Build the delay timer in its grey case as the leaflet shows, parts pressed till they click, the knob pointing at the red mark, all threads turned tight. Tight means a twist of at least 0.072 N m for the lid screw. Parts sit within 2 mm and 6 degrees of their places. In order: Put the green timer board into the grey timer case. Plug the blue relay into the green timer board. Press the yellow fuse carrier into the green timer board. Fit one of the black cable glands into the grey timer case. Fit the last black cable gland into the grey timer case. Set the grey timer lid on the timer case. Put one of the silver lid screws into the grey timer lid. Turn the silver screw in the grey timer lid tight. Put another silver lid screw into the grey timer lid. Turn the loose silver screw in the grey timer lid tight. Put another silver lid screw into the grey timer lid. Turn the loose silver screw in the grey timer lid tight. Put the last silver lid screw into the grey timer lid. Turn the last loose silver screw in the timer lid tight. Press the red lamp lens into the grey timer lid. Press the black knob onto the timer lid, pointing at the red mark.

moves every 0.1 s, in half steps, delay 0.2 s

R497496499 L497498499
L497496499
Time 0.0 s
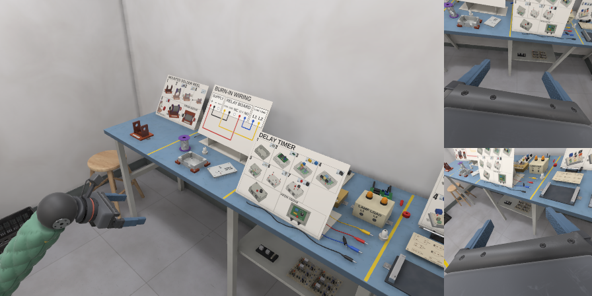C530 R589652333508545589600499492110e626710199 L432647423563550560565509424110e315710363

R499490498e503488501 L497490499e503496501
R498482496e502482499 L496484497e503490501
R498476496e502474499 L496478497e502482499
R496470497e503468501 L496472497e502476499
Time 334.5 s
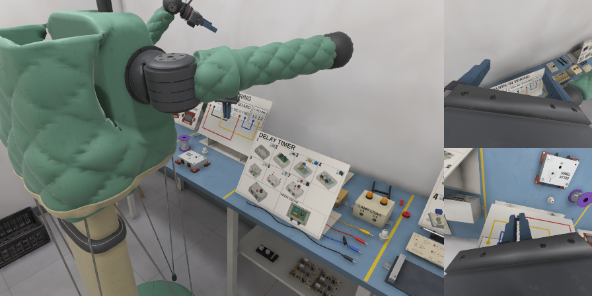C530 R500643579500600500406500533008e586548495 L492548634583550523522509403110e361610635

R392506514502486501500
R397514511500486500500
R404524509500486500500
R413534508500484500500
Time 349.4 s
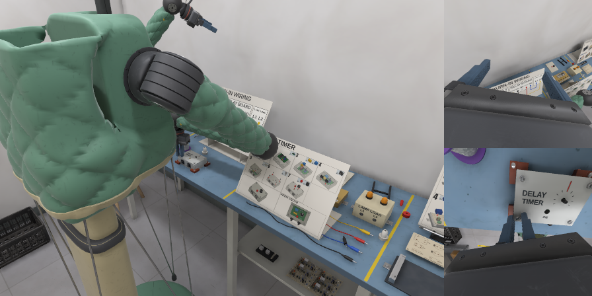C530 R444700587500600500598500478016e542637508 L492548634583550523522509403110e362610635

R501498496500382500500
R501498496500384500500
R501498496500384500500
R501498496500384500500
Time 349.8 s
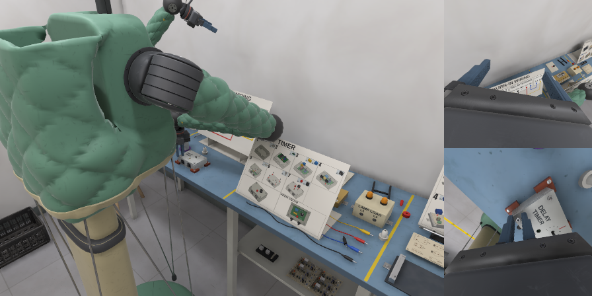C530 R444700587500600500581500558016e546622517 L492548634583550523522509403110e362610635

R501498496500386500500
R503498497498386499500
R501498498498384499500
R500498500500384500500
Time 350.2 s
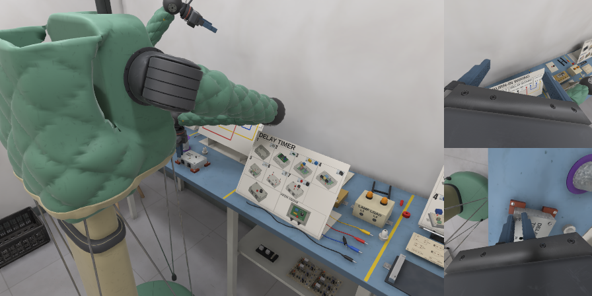C530 R444700587500600500511500599016e548609525 L492548634583550523522509403110e362610635

R501498498500386500500
R501498496500386500500
R500498497500384500500
R501498498500386500500
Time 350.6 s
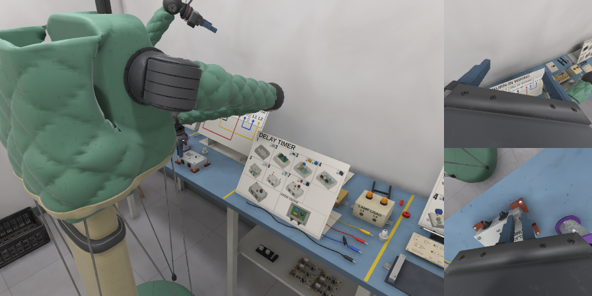C530 R444700587500600500433500574016e547596532 L492548634583550523522509403110e362610635

R503498500500386500500
R501498498500384500500
R500498497500386500500
R498498499501386498500
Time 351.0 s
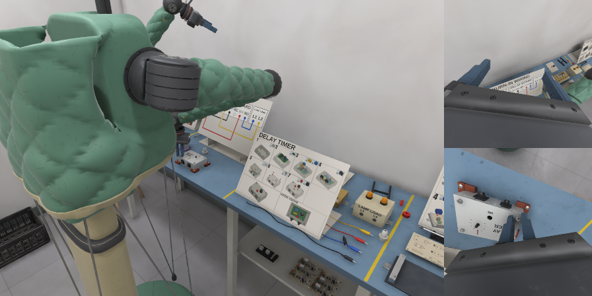C530 R445700587500600500400500500016e544585537 L492548634583550523522509403110e362610635

R498498499501386498500
R500498497500394500500
R501498496500430500500
hold
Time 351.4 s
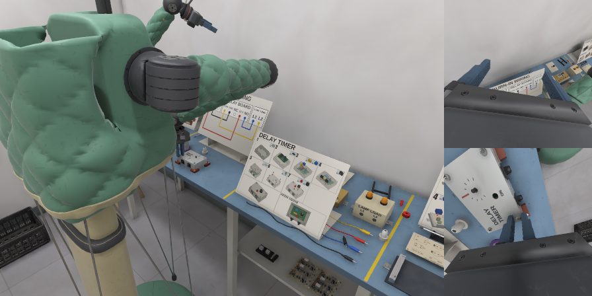C530 R444700587500600500431500427016e540576542 L492548634583550523522509403110e362610635

R501498496500496500500
R500498497500500500484
R500498497
hold
